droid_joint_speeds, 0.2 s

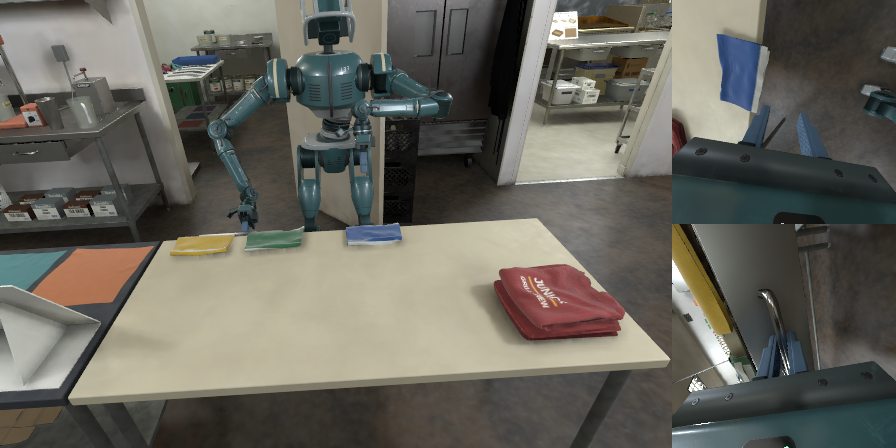R joints 25 56 -80 82 -61 -39 47, 483 -365 714, 92 0 -40, -40 -1 -92, 12. L joints 76 36 -83 118 60 -91 -10, 444 104 959, 34 1 -94, -94 0 -34, 39. Torso joints 423. Base. Camera 1707 -5 1524, -85 0 -53, 3 100 -5

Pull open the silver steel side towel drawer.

[-0.04, 0.04, 0.00, 0.06, -0.01, -0.05, 0.00, 1.00, 0.00, 0.00, 0.00, 0.00, 0.00, 0.00, 0.00, 0.65, 0.000, 0.000, 0.000, 0.00]
